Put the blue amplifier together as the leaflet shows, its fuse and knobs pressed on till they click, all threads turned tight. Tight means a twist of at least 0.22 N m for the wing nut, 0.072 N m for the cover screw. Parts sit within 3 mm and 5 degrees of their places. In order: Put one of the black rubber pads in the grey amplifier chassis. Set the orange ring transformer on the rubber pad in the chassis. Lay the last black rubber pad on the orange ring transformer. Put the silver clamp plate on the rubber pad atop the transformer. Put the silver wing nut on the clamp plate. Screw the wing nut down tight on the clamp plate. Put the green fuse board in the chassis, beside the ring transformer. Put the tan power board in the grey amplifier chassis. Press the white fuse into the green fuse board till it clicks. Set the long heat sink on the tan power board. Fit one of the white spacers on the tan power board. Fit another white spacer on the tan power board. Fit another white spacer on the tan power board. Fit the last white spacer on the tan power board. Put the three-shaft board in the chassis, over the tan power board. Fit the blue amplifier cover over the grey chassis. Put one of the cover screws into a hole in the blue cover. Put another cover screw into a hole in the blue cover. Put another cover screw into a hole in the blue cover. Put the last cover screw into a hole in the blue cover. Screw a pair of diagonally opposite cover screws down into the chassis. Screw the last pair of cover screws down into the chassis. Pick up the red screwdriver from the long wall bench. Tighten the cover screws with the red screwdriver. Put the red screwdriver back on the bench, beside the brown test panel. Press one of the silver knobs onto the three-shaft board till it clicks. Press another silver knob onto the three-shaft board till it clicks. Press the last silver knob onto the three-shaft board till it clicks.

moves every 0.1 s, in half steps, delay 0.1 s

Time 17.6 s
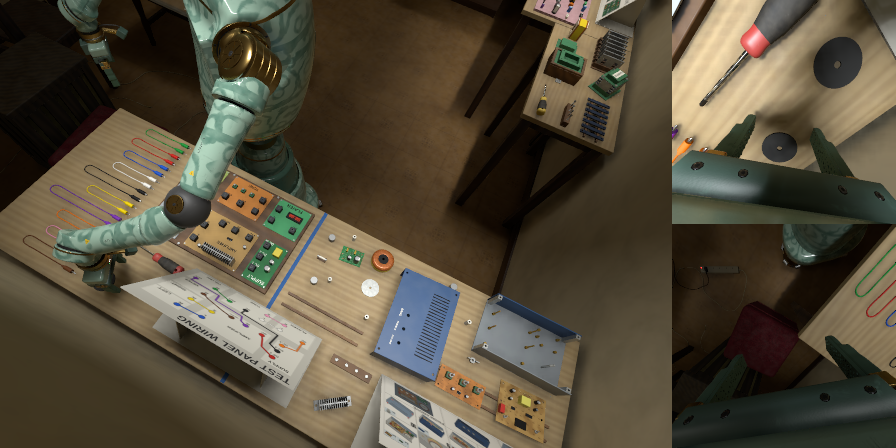C563 R334728494500600500540500408110e363655557 L373752324501600500507500400076e438669338

L488494500
L472490497
L459492493
L454498494
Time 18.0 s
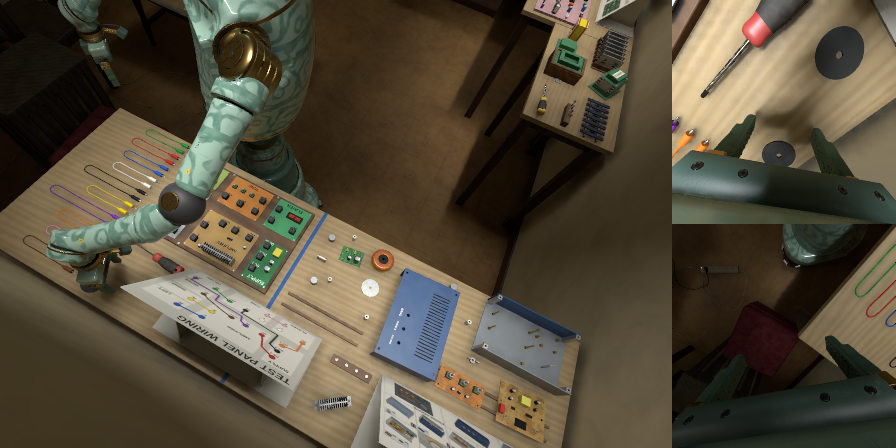C563 R334728494500600500540500408110e363655557 L368751323501600500507500400076e432668341

L458502495
L470506495
L486504498
L496500499
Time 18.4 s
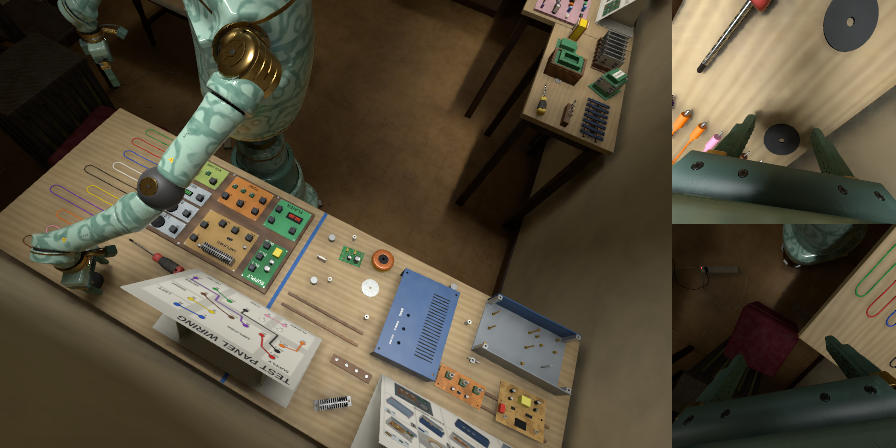C563 R334728494500600500540500408110e363655557 L361752323501600500507500400076e422668348

hold
hold
B500500499
B501500489
B502500472
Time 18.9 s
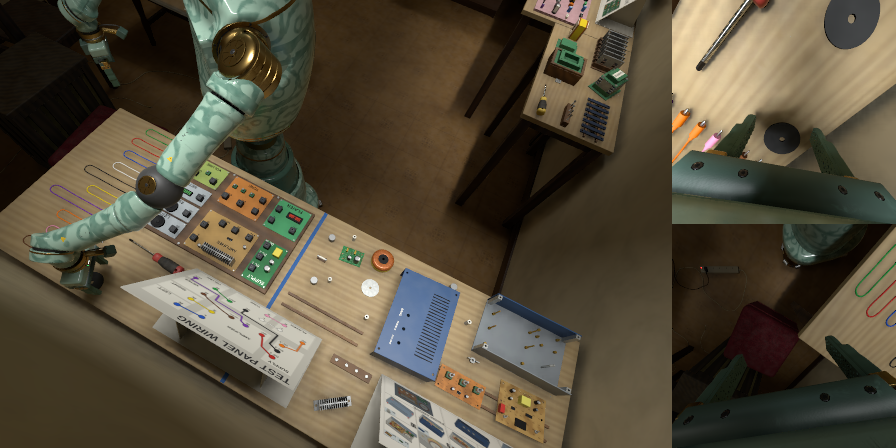C563 R334728494500600500539500408110e364655558 L361751323501600500507500400076e421668349

B502500456
B502500447
B502500446
B502500453
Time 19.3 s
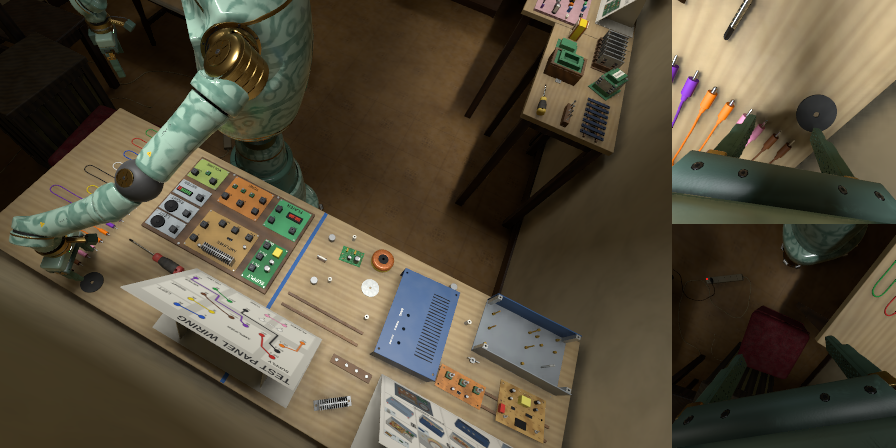C563 R339728510500600500527500404110e378655570 L342751337500600500494500400076e404668354

B502500469
hold
hold
hold
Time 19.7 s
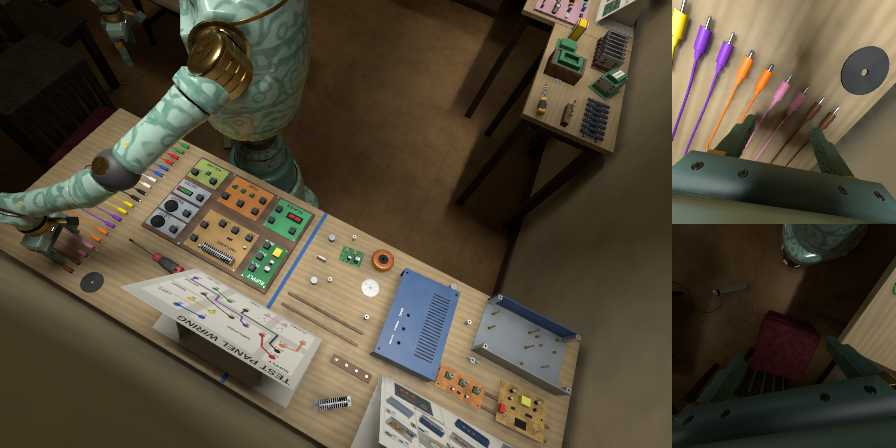C563 R343728518500600500520500402110e384655574 L333751345501600499486499401076e398668357

hold
hold
L515496482500484502500
L531492461499466504500
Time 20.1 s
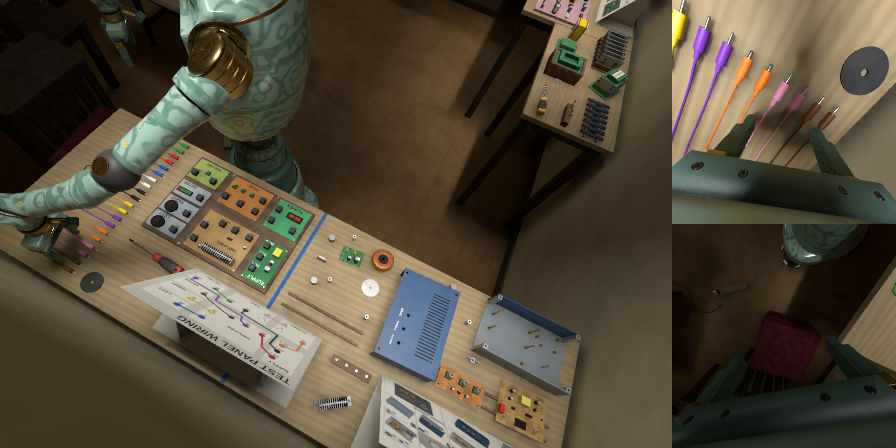C563 R343728518500600500520500402110e384655574 L333751345500600500488500401076e400668355

L547492437501452504500
L558496425501440506500
L560498423499438506500
L557500431499442506500
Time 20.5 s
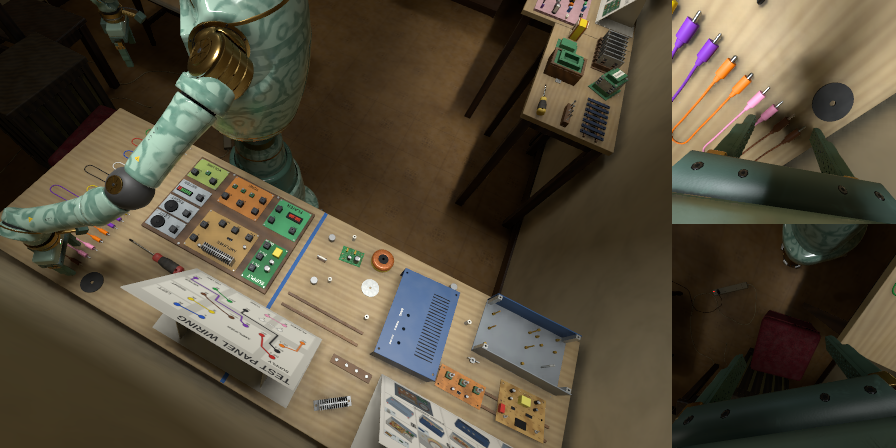C563 R343728518500600500520500402110e384655574 L344750331497600498526499403076e413667342

L544502445499454504500
L533506459500468502500
L516504478500482502500
hold
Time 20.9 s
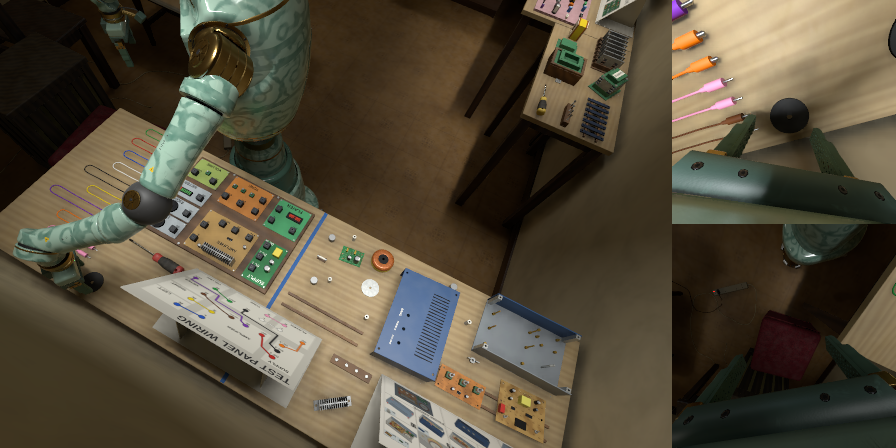C563 R343728518500600500520500402110e384655574 L352751320495600496554500416076e420667337

L500498500
hold
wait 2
L500516502
L499532504
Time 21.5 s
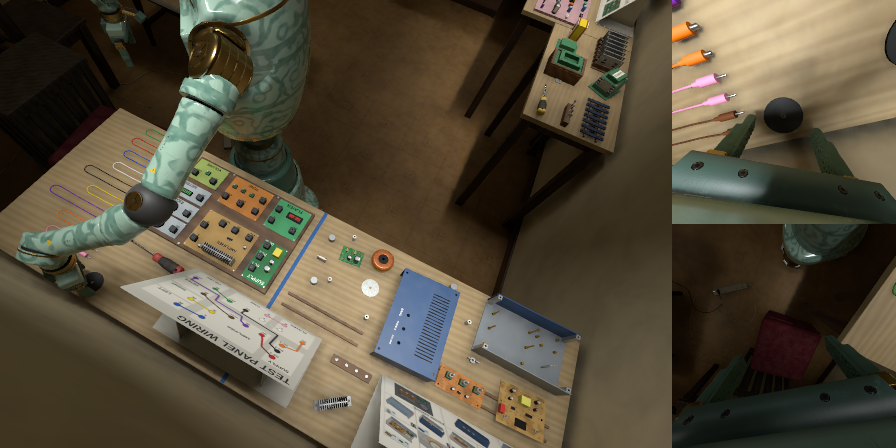C563 R343728518500600500520500402110e384655574 L352751320494600496555500416076e419667338

L501530504
L502520502
hold
hold
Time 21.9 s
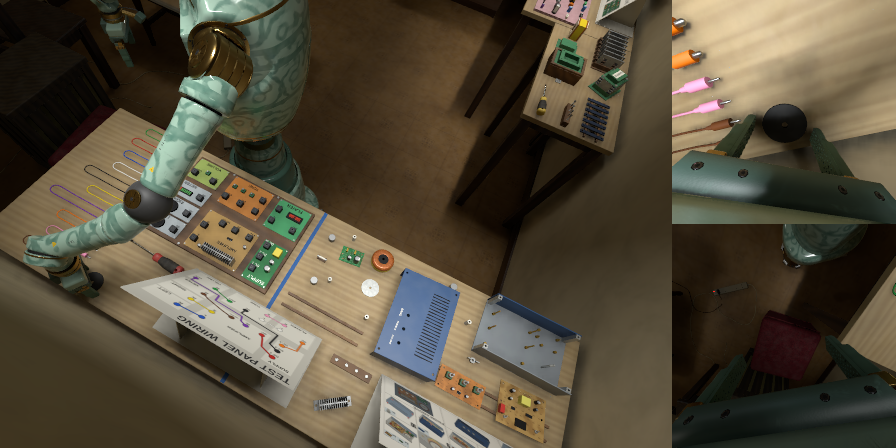C563 R343728518500600500520500402110e384655574 L352757320495600496555500416076e418670340

hold
L500500500500500500479
hold
hold
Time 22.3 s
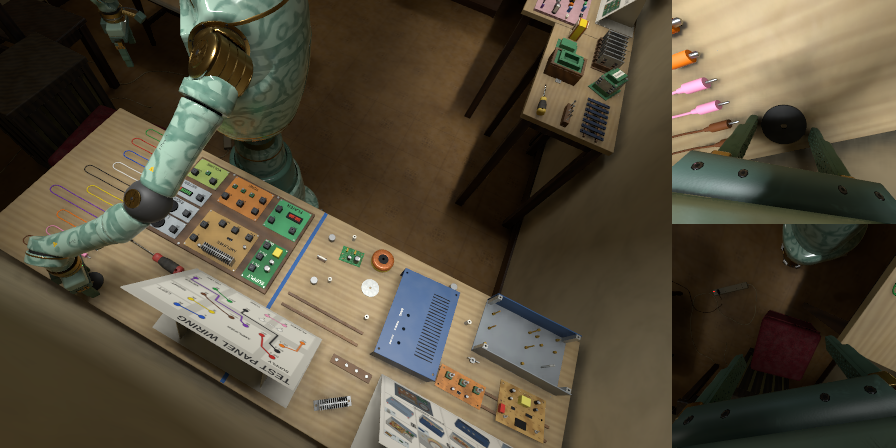C563 R343728518500600500520500402110e384655574 L352757320495600496555500416058e417670340

hold
hold
L500500502500500500494
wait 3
L502490500
L502476500500504500500
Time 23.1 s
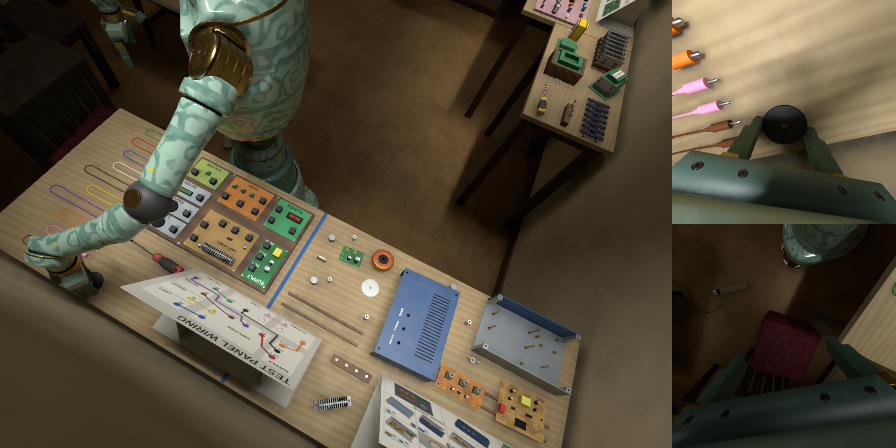C563 R343728518500600500520500402110e384655574 L352757321495600496555500416058e418669340

L507456507500514500500
L515440519500528500500
L533440542500540500500e555460453
L552450566502550498500
